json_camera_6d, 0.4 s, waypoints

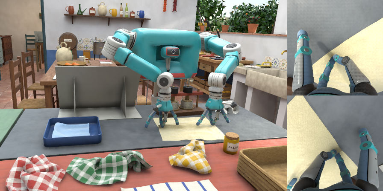R 88 138 1156, -4 96 27, -27 -27 92, 0, tips 0 -4 124, 78 0 121, 0 5 125, -76 0 121. L 340 135 1206, -3 97 23, 27 23 -93, 0, tips 0 2 123, 85 0 118, 0 -5 124, -81 0 120. Base. Camera 452, 4 -96 -26
{"right": {"position": [0.088, 0.138, 1.156], "rotation": [-0.961, 0.032, -0.275, -0.273, -0.271, 0.923], "gripper": 0.000, "thumb": [0.000, -0.004, 0.124], "index": [0.078, 0.000, 0.121], "middle": [0.000, 0.005, 0.125], "ring": [-0.076, 0.000, 0.121]}, "left": {"position": [0.340, 0.135, 1.206], "rotation": [0.962, -0.037, 0.270, 0.271, 0.231, -0.934], "gripper": 0.000, "thumb": [0.000, 0.002, 0.123], "index": [0.085, 0.000, 0.118], "middle": [0.000, -0.005, 0.124], "ring": [-0.081, 0.000, 0.120]}, "base": [0.000, 0.000, 0.000]}

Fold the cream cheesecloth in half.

{"right": {"position": [0.088, 0.105, 1.146], "rotation": [-0.961, 0.032, -0.275, -0.273, -0.272, 0.923], "gripper": 0.000, "thumb": [0.000, 0.029, 0.096], "index": [0.076, 0.000, 0.122], "middle": [0.000, -0.038, 0.082], "ring": [-0.075, 0.000, 0.122]}, "left": {"position": [0.342, 0.102, 1.197], "rotation": [0.962, -0.038, 0.271, 0.272, 0.230, -0.934], "gripper": 0.000, "thumb": [0.000, -0.028, 0.097], "index": [0.085, 0.000, 0.118], "middle": [0.000, 0.035, 0.082], "ring": [-0.085, 0.000, 0.117]}, "base": [0.000, 0.000, 0.000]}
